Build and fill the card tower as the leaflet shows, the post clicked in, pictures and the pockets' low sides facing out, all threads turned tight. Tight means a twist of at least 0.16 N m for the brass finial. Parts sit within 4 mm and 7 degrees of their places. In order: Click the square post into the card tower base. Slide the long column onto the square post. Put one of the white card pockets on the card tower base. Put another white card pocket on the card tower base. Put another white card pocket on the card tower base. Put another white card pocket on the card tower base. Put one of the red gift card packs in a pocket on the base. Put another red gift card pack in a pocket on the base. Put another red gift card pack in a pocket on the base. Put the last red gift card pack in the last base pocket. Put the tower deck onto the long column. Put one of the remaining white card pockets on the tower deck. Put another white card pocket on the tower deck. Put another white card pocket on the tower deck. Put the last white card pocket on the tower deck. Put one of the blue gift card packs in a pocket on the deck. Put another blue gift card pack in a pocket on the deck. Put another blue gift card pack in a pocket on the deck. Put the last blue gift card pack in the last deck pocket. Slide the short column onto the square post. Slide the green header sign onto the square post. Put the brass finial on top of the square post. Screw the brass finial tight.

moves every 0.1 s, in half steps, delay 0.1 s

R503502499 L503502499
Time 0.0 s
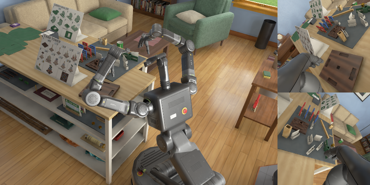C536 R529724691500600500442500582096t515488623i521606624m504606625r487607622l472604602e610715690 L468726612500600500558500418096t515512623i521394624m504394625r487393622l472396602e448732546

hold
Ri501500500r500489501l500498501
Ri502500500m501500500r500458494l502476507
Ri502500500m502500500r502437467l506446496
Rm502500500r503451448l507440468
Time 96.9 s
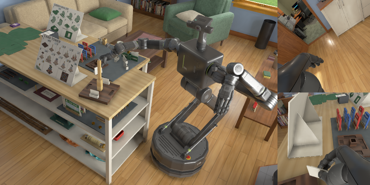C536 R444762677462575446435520574000t515540624i523553625m507553625r490542556l478542551e530739743 L629719525500600500545500589096t515512623i521394624m504394625r487393622l472396602e705715538

R453512425495462497500
R453512425495462497500
R453514425495462497500
R457516432495464497500
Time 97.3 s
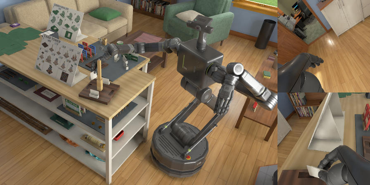C536 R436763664477574437421524556000t515540624i523553625m507553625r490542556l478542551e524743732 L629719525500600500545500589096t515512623i521394624m504394625r487393622l472396602e705715538

R461518440496470498500
R471522458496478498500
R481524474498486499500
R492518490
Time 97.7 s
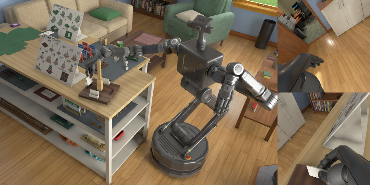C536 R429767651494572431411527536000t515540624i523553625m507553625r490542556l478542551e519745719 L629719524500600500545500589096t515512623i521394624m504394625r487393622l472396602e705715538

hold
hold
hold
hold
hold
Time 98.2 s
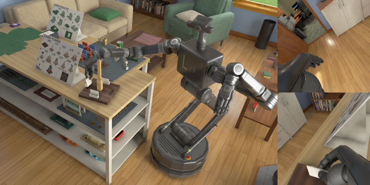C536 R428768650494572431410527535000t515540624i523553625m507553625r490542556l478542551e518745717 L629719525500600500545500589096t515512623i521394624m504394625r487393622l472396602e705715538

hold
R499502502
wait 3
R502512501
R502522501499498502500
R499522502
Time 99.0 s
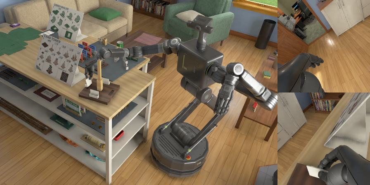C536 R428769650494572431410527535000t515540624i523553625m507553625r490542556l478542551e518745717 L629719525500600500545500589096t515512623i521394624m504394625r487393622l472396602e705715538

R499514502e502498505
R498508504
R497504505
R497502507
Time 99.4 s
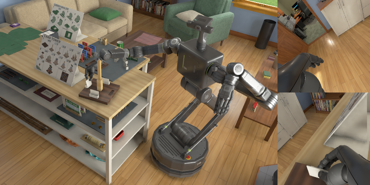C536 R428772651494572430410526534000t515540624i523553625m507553625r490542556l478542551e519746718 L629719525500600500545500589096t515512623i521394624m504394625r487393622l472396602e705715538

R497502505499500502500
R504502502507502510500
R509504495514502517500
R513504491517502521500
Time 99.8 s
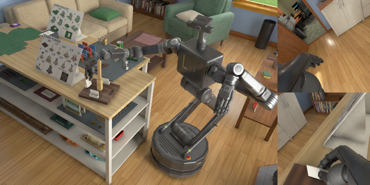C536 R428772651491573432409522535000t515540624i524553625m507553625r490542556l478542551e519746719 L629719525500600500545500589096t515512623i521394624m504394625r487393622l472396602e705715538

R514504489517502521500
R514506489519500522500
R512508488519500522500
R508510493511500514500
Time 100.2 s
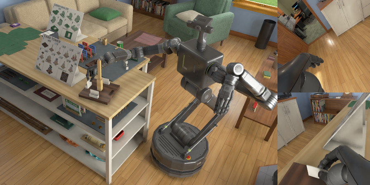C536 R430773649479579442407503537000t515540624i524553625m507553625r490542556l478542551e521748721 L629719525500600500545500589096t515512623i521394624m504394625r487393622l472396602e705715538

R505510494
hold
hold
hold
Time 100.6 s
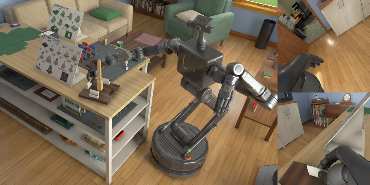C536 R431774648476580444407498538000t515540624i524553625m507553625r490542556l478542551e521749721 L629719525500600500545500589096t515512623i521394624m504394625r487393622l472396602e705715538

Rt500509497i500497499m499496499r500501500
Rt500503499i500499499m500499499
Rt500499500i500501500m500501500r500499500
Rt500498500r500499500
Rt500498500i499502500m500502500
Rt500498500i500502500m500502500
Rt500495500i500506500m500506500r500500501l500499501
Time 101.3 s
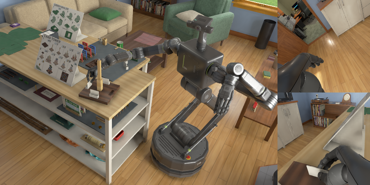C536 R431774648476580444407498538003t515537624i523555625m507555625r490542556l478542551e521749721 L629719525500600500545500589096t515512623i521394624m504394625r487393622l472396602e705715538

Rr500499502l500498504
Ri500504500r500499506l500499503
Rr500499504l501499505
R500500500r500500503l501499504
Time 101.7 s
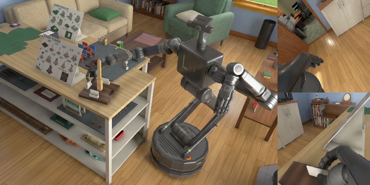C536 R431774648476580444407498538013t514533624i524561625m507561625r490540561l478540555e521749721 L629719525500600500545500589096t515512623i521394624m504394625r487393622l472396602e705715538

R500486500r500500502l501499504
R500466500r500500502l500500502
R500442500r500500502
R500432500t500499500i500501500m500501500r500500502l500500501
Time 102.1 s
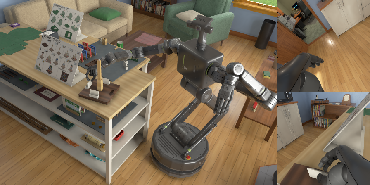C536 R431769648476579444407498538014t515532624i524561625m507561625r490540564l478539559e521748721 L629719525500600500545500589096t515512623i521394624m504394625r487393622l472396602e705715538

R500436500r500500502
R500454500m500501500e489476499
R500476500
hold
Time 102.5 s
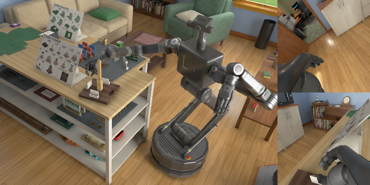C536 R431758648476580444407498538015t514532624i524562625m507562625r490540566l478539560e519744720 L629719525500600500545500589096t515512623i521394624m504394625r487393622l472396602e705715538

R502502501
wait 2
B497498500
B490491498
B480482496
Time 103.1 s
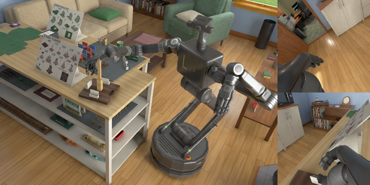C536 R431757649476580444407498538015t514532624i524562625m507562625r490540566l478539560e519743721 L629719525500600500545500589096t515512623i521394624m504394625r487393622l472396602e705715538

B469473494
B460465493
B454460491
B452458491
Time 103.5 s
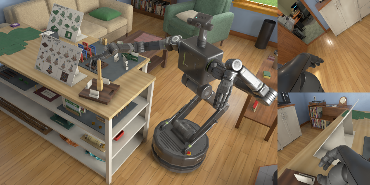C536 R435757666475580445408498539015t514532624i524562625m507562625r490540566l478539560e524743737 L631719539500600500547500588096t515512623i521394624m504394625r487393622l472396602e707715552

B452458491
B455460492
B461466492
B468473494
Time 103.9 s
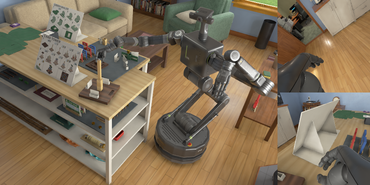C536 R443757697474579445409498541015t514532624i524562625m507562625r490540566l478539560e534743765 L636719565500600500549500587096t515512623i521394624m504394625r487393622l472396602e712715575

B478481496
B489490498
B496494499
B497490499
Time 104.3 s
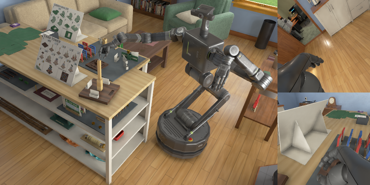C536 R448757713473579445409498542015t514532624i524562625m507562625r490540566l478539560e539743779 L639718578500600500550500587096t515512623i521394624m504394625r487393622l472396602e715715587

B493480499
B489468499
B485458498
B482450497
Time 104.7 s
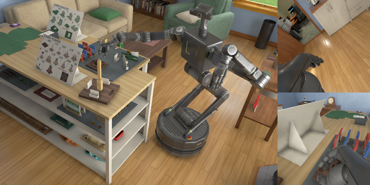C536 R446757719473580446410498543015t514532624i524562625m507562625r490540566l478539560e538743787 L637719584500600501550500586096t515512623i521394624m504394625r487393622l472396602e713715594

B480444497
B479440497
B477435497
B476434497
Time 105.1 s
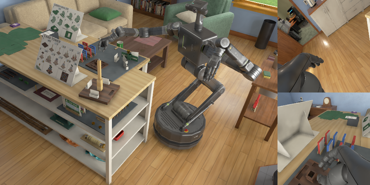C536 R442757745472580446410498543015t514532624i524562625m507562625r490540566l478539560e534743812 L631719608500600500551500586096t515512623i521394624m504394625r487393622l472396602e708715617

B476433497
B477435496
B478438496
B479443497
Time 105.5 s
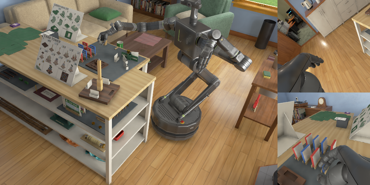C536 R437757776472579446410498544015t514532624i524562625m507562625r490540566l478539560e530743842 L625719638500600500552500586096t515512623i521394624m504394625r487393622l472396602e702715645

B482450498
B485457498
B488466498
B491475499
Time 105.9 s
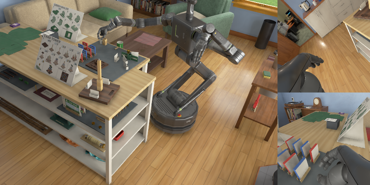C536 R434757801472579446411498545015t514532624i524562625m507562625r490540566l478539560e527743865 L621718661500600500552500585096t515512623i521394624m504394625r487393622l472396602e698715667

B495485499
hold
hold
hold
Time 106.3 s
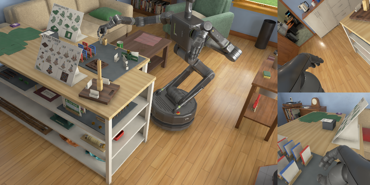C536 R433757809471579446411498545015t514532624i524562625m507562625r490540566l478539560e526743873 L619718669500600500553500585096t515512623i521394624m504394625r487393622l472396602e696715675

hold
hold
hold
hold
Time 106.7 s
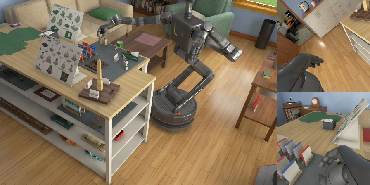C536 R433757808471580447411498545015t514532624i524562625m507562625r490540566l478539560e526743873 L619719668500600500553500585096t515512623i521394624m504394625r487393622l472396602e696715674

R498504510503494499500
R495508520505488498500
R491512538509482495500
R492516547511476494500
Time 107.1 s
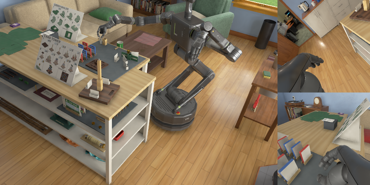C536 R432758810474581447409498542015t514532624i524562625m507562625r490540566l478539560e527742874 L619719668500600500553500585096t515512623i521394624m504394625r487393622l472396602e696715674

R489518559514470493500
R487520562516466494500
R486520564518464495500
R488522565519464498500
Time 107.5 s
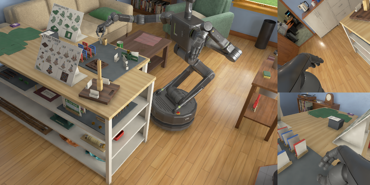C536 R430762822489587452402499521016t514531624i524562625m507562625r490540566l478539560e527739878 L619719668500600500553500585096t515512623i521394624m504394625r487393622l472396602e696715675

R488522565519464498500
R489522563518466499500
R489522557518468499500
R490518550517472501500
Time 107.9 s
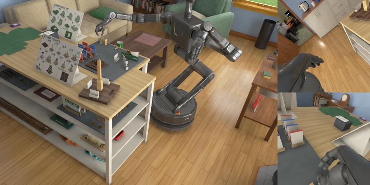C536 R428766835501592461400500497016t514531624i524562625m507562625r490540566l478539560e526736877 L619719668500600500553500585096t515512623i521394624m504394625r487393622l472396602e696715675

R493514539513478501500
R494510528508484502500
R499508513
R500504504502496501500
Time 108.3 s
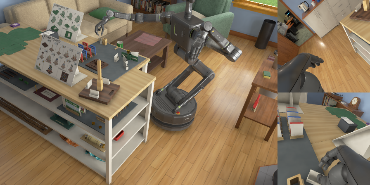C536 R427768842505595468401500484016t514531624i524562625m507562625r490540566l478539560e524734875 L619719668500600500553500585096t515512623i521394624m504394625r487393622l472396602e696715675

hold
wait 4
R498502499
hold
hold
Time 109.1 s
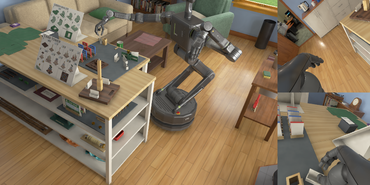C536 R427769843505595469402500482016t514531624i524562625m507562625r490540566l478539560e524734874 L619719668500600500553500585096t515512623i521394624m504394625r487393622l472396602e696715675

hold
R500512500
R502522501
R502532501
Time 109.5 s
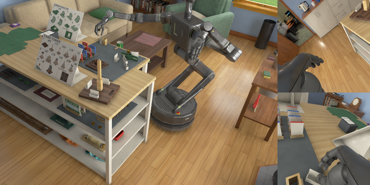C536 R427769843505595469402500482016t514531624i524562625m507562625r490540566l478539560e524734874 L619719668500600500553500585096t515512623i521394624m504394625r487393622l472396602e696715675

R500534500
R500532500
R500528500
R500516500502500501500
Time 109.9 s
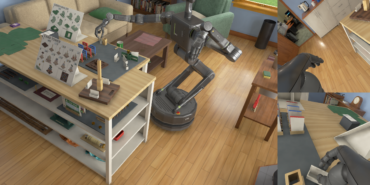C536 R427776843505595469402500482016t514531624i524562625m507562625r490540566l478539560e525737874 L619719668500600500553500585096t515512623i521394624m504394625r487393622l472396602e696715675

hold
hold
Rt501503500i500497500m500497500
Rt501505500i500495500m500495500
Rt500505500i500495500m500495500
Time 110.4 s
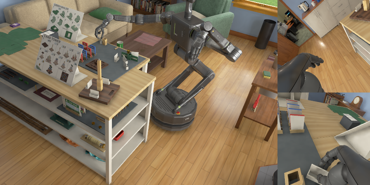C536 R427777843505595470402500482014t515532624i524561625m507561625r490540566l478539560e525738873 L619719668500600500553500585096t515512623i521394624m504394625r487393622l472396602e696715675

Rt500505500i500494500m500494500
Rt500505500i500494500m500494500
Rt500505500i500494500m500494500
Rt500501499i500498499m500499499
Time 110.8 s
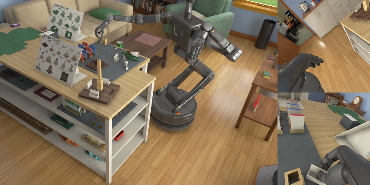C536 R427777843505595470402500482001t515538625i524555626m507554626r490540566l478539560e525738873 L619719668500600500553500585096t515512623i521394624m504394625r487393622l472396602e696715675

Rt500506497i499497498m499498498r500500499l501500499
Rt501511496i499496498m499496497r500500497l501500497
Rt502512496i499496498m499495497
Rr500500497l501500497
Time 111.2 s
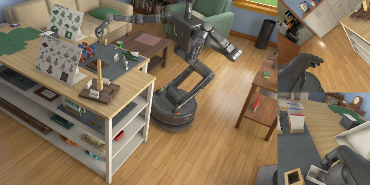C536 R427777843505595470402500482000t515539624i524553625m506554625r490540564l479539559e525738874 L619719668500600500553500585096t515512623i521394624m504394625r487393622l472396602e696715675

Ri498495498r500500497l501500497
Rm500495498
Rr500500497l500500498
R500492500
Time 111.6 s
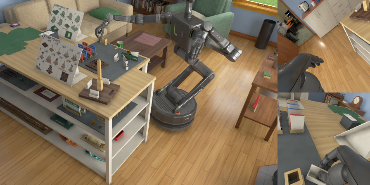C536 R427777843505595470402500482000t515540624i523553625m506553625r490540561l479539555e525738874 L619719668500600500553500585096t515512623i521394624m504394625r487393622l472396602e696715675

R500476500t501510497r500501497l500501498
R503452499
R507430499
R517410497r500501499l500501499e504464526
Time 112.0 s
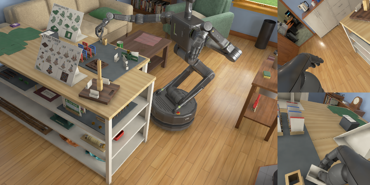C536 R427773843505595470402500482000t515540624i523553625m506553625r490541558l479540553e525736874 L619719668500600500553500585096t515512623i521394624m504394625r487393622l472396602e696715675

R532400493
R552402488
R572418482r499501499l500501499
R583440481
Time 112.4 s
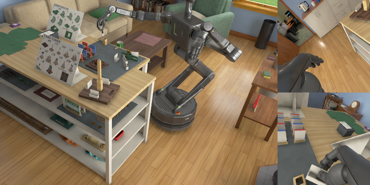C536 R433754841505595470402499482000t515540624i523553625m506553625r490541557l479541552e527730881 L619719668500600500553500585096t515512623i521394624m504394625r487393622l472396602e696715675

R587462478499498497500
R576480482
R558494485
R535500490
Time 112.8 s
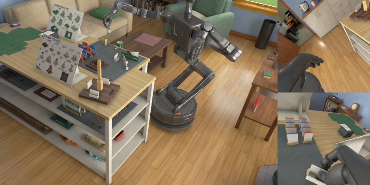C536 R447744838505595470402500482000t515540624i523553625m506553625r490542556l478542551e534728892 L619719668500600500553500585096t515512623i521394624m504394625r487393622l472396602e696715675

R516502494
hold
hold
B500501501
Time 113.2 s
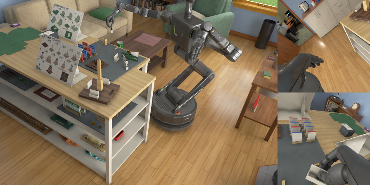C536 R454744836506595470402500482000t515540624i523553625m506553625r490542556l478542551e537727895 L619719668500600500553500585096t515512623i521394624m504394625r487393622l472396602e696715675

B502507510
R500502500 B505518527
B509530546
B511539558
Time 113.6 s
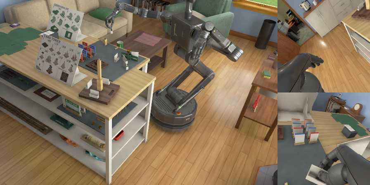C536 R453744829507595469402500478000t515540624i523553625m506553625r490542556l478542551e534727889 L624718666500600500550500587096t515512623i521394624m504394625r487393622l472396602e700715674

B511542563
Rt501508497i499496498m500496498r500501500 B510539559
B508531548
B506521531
